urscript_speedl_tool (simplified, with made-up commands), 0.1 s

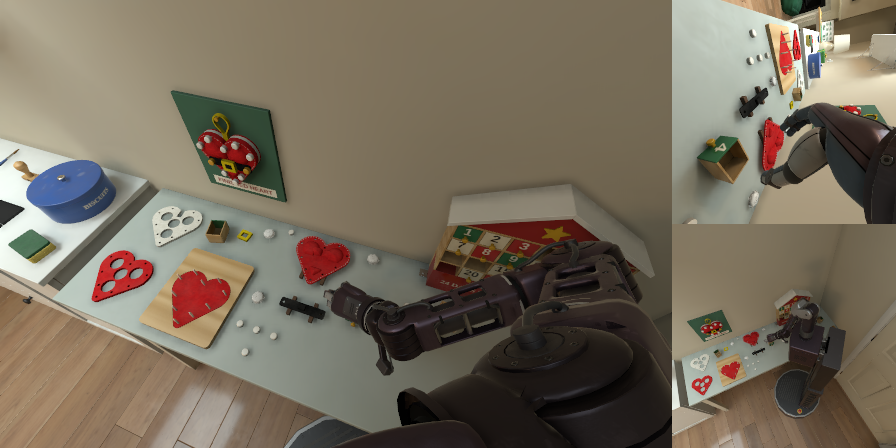R 30 621 277, 15 80 58, -96 -2 27, 60, tips 12 3 105, 20 76 105, 5 75 105, -8 34 55, -18 33 50. Base. Head -26 52. Camera 1521, 0 78 62, 100 0 0

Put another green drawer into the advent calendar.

speedl(in_tool([0.046, -0.023, 0.084, 0.00, 0.05, 0.07]), a=5)
rq_move(66)
set_thumb([0.000, 0.000, 0.000])
set_index([0.000, 0.000, 0.000])
set_middle([0.000, 0.000, 0.000])
set_ring([0.000, 0.000, 0.000])
set_little([0.000, 0.000, 0.000])
set_base([0.000, 0.000, 0.00])
set_head([0.00, 0.00])
